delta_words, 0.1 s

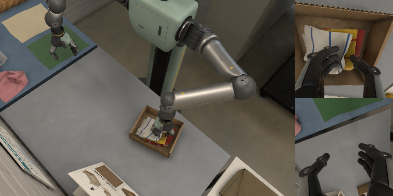R -351 1007 838, 0 100 0, 85 0 53, 76, tips 0 -47 145, 23 46 146, 0 46 146, -23 45 147. L 174 1145 469, 4 100 -2, 90 -5 -44, 28, tips 0 24 145, 23 -21 147, 0 -22 146, -23 -21 147. Base. Camera 1202, 7 86 50, 100 -8 0

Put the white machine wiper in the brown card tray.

R right 0 tipaway 0 close 1i500500500r500500500 L right 6 up 1 near 2 tipnear 1 tipright 2 close 1t500499500i500500500m500500500 B500500500
